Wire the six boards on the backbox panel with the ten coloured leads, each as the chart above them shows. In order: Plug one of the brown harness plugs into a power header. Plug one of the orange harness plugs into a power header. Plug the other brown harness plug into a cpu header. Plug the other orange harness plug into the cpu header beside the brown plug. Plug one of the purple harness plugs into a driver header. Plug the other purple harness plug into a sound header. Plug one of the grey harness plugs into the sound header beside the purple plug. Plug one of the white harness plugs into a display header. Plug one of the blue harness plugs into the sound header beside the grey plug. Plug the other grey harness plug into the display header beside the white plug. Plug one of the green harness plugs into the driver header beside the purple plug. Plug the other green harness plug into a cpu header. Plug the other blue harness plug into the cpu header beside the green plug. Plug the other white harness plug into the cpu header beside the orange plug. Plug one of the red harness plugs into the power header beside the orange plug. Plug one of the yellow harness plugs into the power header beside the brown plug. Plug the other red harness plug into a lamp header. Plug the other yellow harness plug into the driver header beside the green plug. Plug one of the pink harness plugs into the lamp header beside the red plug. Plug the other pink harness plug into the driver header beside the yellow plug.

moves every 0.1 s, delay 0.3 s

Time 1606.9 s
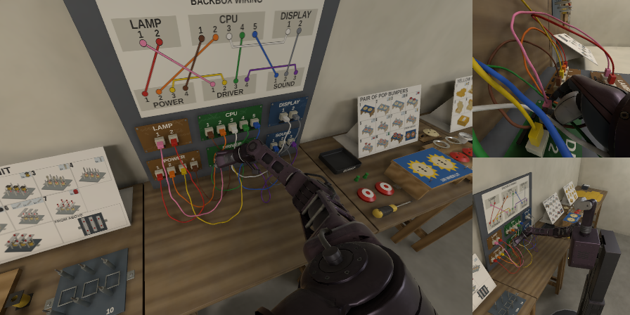C543 R480638396467570564410496457004t515529603i513555605m506537553r491536547l482535543e544597322 E463543

R498498505498500499500
R498501504507501502500
R498503503512501504500
R498504504511501504500
R498502505503500501500
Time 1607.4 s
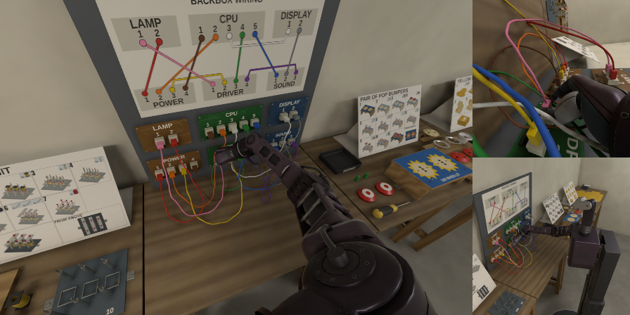C543 R480638396469574559410496457004t516529603i513555605m506537553r491536547l482535543e542595324 E463543

R498499506495500498500
R497499507494500497500
R497499506
hold
hold
